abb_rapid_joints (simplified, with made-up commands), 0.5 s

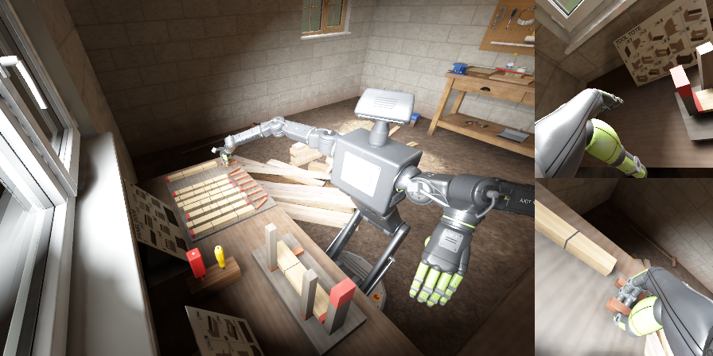R joints 86 84 -114 50 70 -54 77, 306 -819 41, 0 1 -100, -9 -100 -1, 11, tips 15 34 124, 23 60 125, 6 60 125, -10 40 63, -21 39 57. L joints 8 110 23 117 95 -81 48, 386 381 361, 0 0 -100, -97 -26 0, 96, tips 15 12 123, 21 -106 124, 4 -106 125, -13 -107 122, -28 -104 102. Torso joints 411. Base. Camera 860 440 896, -46 -66 -59, -81 59 -3
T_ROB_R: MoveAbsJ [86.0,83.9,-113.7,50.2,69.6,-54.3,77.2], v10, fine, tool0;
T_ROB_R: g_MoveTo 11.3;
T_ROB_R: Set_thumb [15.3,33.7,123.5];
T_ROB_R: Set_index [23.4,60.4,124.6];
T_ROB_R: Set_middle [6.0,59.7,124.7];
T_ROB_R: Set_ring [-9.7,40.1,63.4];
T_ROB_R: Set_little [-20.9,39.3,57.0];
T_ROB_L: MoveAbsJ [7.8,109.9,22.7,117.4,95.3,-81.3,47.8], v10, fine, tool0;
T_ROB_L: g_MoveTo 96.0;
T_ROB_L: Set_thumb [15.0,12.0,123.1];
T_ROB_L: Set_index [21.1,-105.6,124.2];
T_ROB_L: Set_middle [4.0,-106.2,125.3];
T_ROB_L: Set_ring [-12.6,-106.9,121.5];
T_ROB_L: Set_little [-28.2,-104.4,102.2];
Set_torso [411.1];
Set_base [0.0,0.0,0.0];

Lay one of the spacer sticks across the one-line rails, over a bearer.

T_ROB_R: MoveAbsJ [94.0,94.3,-105.1,70.6,58.4,-63.9,71.4], v200, fine, tool0;
T_ROB_R: g_MoveTo 0.0;
T_ROB_R: Set_thumb [17.0,47.7,119.0];
T_ROB_R: Set_index [22.6,54.6,122.3];
T_ROB_R: Set_middle [5.6,53.3,121.7];
T_ROB_R: Set_ring [-9.7,40.1,58.6];
T_ROB_R: Set_little [-20.8,39.9,53.6];
